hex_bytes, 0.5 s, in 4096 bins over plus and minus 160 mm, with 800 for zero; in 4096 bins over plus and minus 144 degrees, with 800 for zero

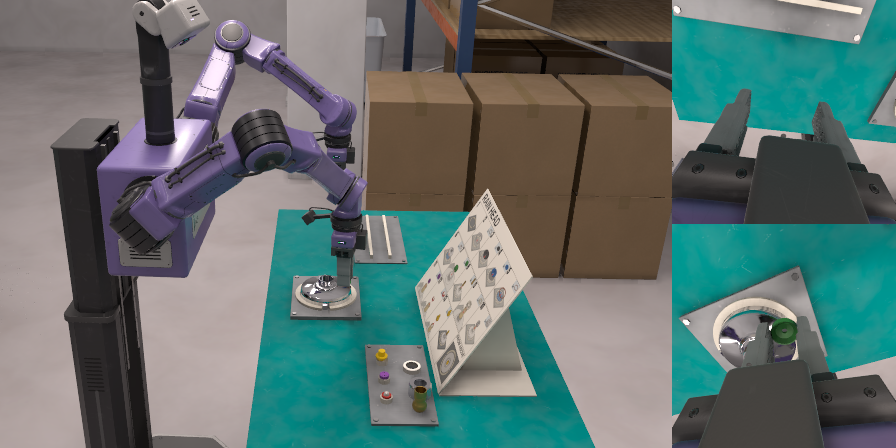R 37 845 1559, 1 100 -1, -18 0 -98, 27. L 16 781 1918, 0 100 0, -4 0 -100, 66. Base. Camera 937, 1 42 91, 100 -2 0

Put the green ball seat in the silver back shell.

67D6518A97FF7FF7B0C3B8008008008008008004B9800800800
